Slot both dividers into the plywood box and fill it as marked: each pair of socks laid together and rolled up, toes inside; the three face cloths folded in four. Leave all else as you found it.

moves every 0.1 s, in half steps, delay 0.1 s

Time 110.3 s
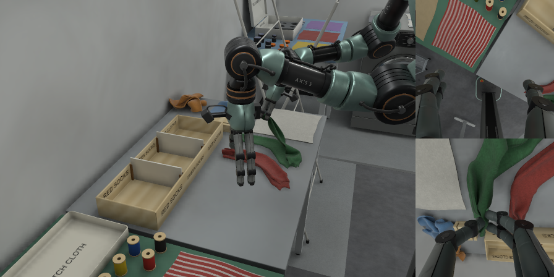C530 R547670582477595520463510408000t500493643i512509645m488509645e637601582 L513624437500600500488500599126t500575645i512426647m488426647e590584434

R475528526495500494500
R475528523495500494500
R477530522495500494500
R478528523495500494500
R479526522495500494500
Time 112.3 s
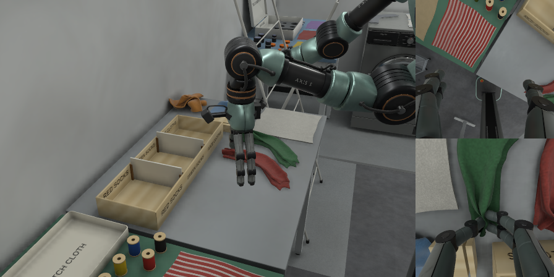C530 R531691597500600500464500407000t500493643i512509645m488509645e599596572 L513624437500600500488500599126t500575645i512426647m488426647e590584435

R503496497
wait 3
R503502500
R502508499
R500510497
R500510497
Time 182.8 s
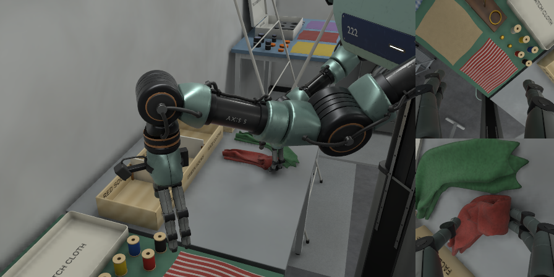C530 R548694550488594532533534412084t500449645i512551647m488549646e615592557 L477624392500600500467500594126t500575645i512426647m488426647e553584405

R499504508489500496500t500496500i500510499m500504500
R499504508489500496500i500509499
R499504506489500496500t500497500i500509499m500503500
R501506504489500496500t500499500
R503506503488500495500i500504500
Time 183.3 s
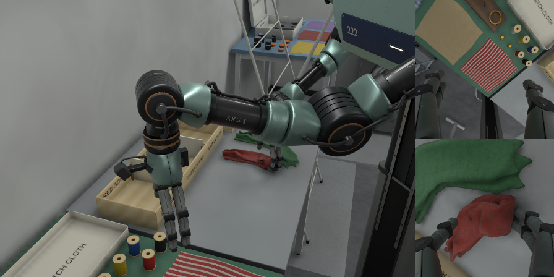C530 R547695551491597522535523409094t500445645i512558646m488554646e610589565 L476624392500600500467500594126t500575645i512426647m488426647e553584405

R503506500488500495500t500501500i500502500m500499500
R503506500489500496500i500499500
R500504500490500498500t500502500i500497500m500497500
R501502502i500494500
R503500497t500503500i500494500m500496500
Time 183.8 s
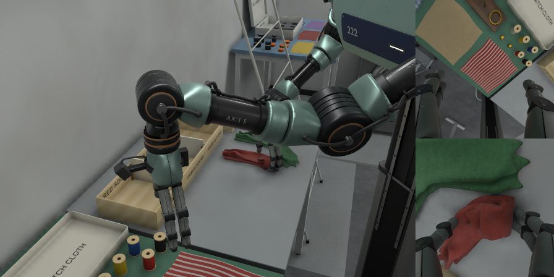C530 R547696551495599512535513407091t500447645i512557646m488552646e606587569 L476624392500600500467500594126t500575645i512426647m488426647e553584405

R505500496i500493500
R503500495t500502500i500493500m500495500
R503500495t500502500i500493501
R505498493t500499501i500497501
R505498493503500500500t500504501i500495501m500495501
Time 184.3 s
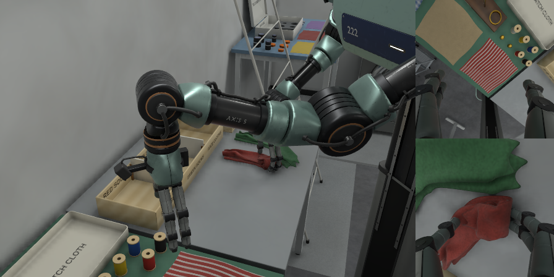C530 R548696550495599512535513407082t500449646i512548646m488547646e607588568 L477624392500600500467500594126t500575645i512426647m488426647e553584405

R505500493t500506500i500495500m500494500
R505500493t500509499i500493500m500492500
R503500495503500503500t500505499m500495500
R503500495t500507500i500493500m500493500
R505500493503500500500t500508500i500491500m500492500
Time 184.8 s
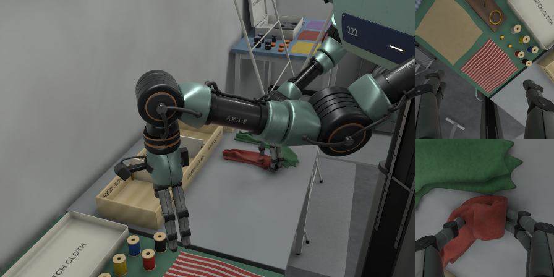C530 R548696549494599514535515408065t500458645i512541646m488539646e608589566 L476624392500600500467500594126t500575645i512426647m488426647e553584405

R505500493503500500500t500509499i500491499m500492499
R502500493504500502500t500508499i500491499m500492499
R504498492t500508499i500492499m500492499
R505498493504500502500t500507499i500492500m500492499
R505498493t500507499i500493500m500493500
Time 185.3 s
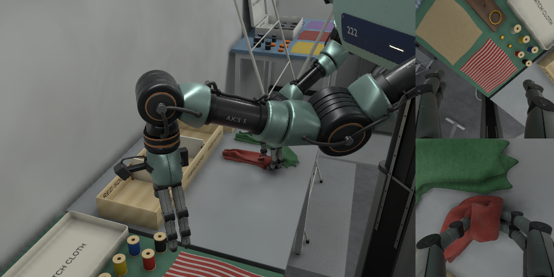C530 R549697547494598517535518408040t500470644i512529645m488527645e610591563 L476624392500600500467500594126t500575645i512426647m488426647e553584405

R505498493t500506500i500494500m500494500
R503498495501500502500t500505500i500495500m500495500
Rm500496500
Rt500501500
hold
Rt500499501i500500501m500500501
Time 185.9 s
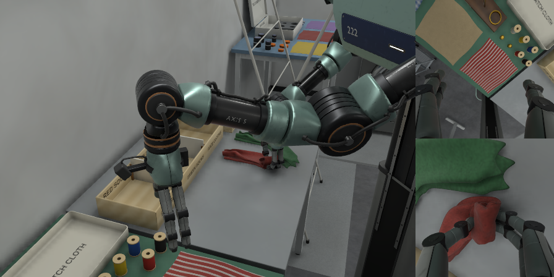C530 R549697546493598518535519408029t500475645i512522646m488520646e612591561 L476624392500600500467500594126t500575645i512426647m488426647e553584405

Rt500498501
hold
R502498499496500498500
R503496500492500496500
R501494502485500494500
R501494502479500494500
R501494504474500490500
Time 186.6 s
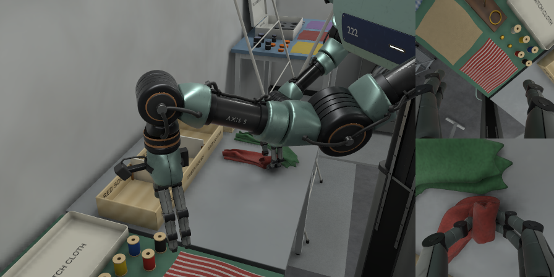C530 R549696546497600508536508407029t500475645i512522646m488520646e608588568 L476624392500600500467500594126t500575645i512426647m488426647e553584405

R501494504473500489500
R500492503473500489500
R500492503473500489500
R501492504473500489500
R501492504470498489500
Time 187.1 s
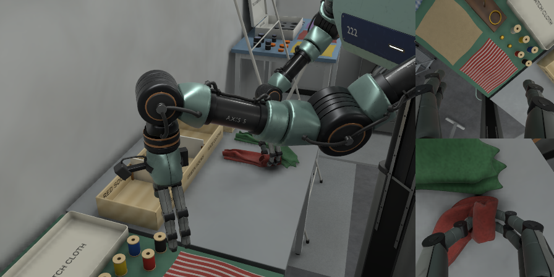C530 R549695547506599485535484408029t500475645i512522646m488520646e599582577 L476624392500600500467500594126t500575645i512426647m488426647e553584405

R501492507467498488500
R499494508466498487500
R498494507469498487500
R497494505471498490500
R500494503478498492500
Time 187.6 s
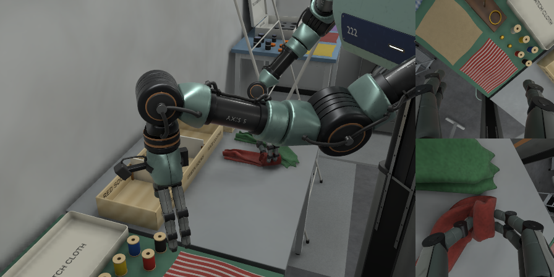C530 R549693548518589458533454418029t500475645i512522646m488520646e590580581 L476624392500600500467500594126t500575645i512426647m488426647e553584405

R501494502485498494500
R503496500493498498500
hold
hold
hold
hold
